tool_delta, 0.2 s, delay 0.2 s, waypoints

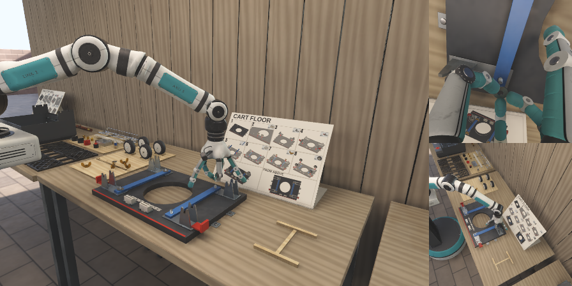R 7 398 901, 0 100 0, -23 0 97, 17, tips 0 -16 133, 94 -30 143, 10 14 132, -10 14 133, -97 -32 142. Base. Camera 464, 0 28 96, 100 -1 0

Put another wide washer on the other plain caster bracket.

R502499513500500500485t500503498i501500500m499498499r502497497l496499497 B500500500
